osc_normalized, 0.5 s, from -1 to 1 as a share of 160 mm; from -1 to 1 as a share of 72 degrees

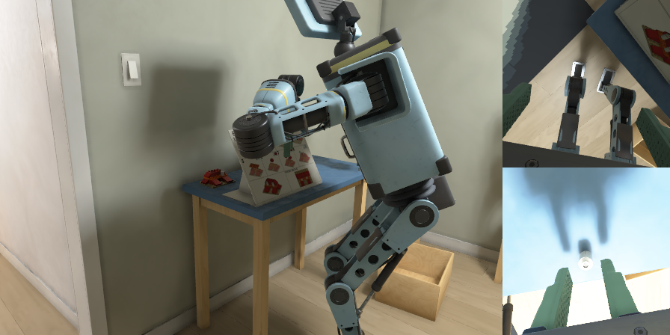R -35 -513 42, 1 0 -100, -54 -84 0, 31. L 279 107 228, 0 0 -100, 0 -100 0, 110. Base. Camera 193 1333 492, 17 -95 -26, -99 -17 1

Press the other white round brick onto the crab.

[0.002, -0.006, -0.124, 0.000, 0.000, 0.000, 0.43, 0.000, 0.000, 0.000, 0.000, 0.000, 0.000, -1.00, 0.000, 0.000, 0.000]
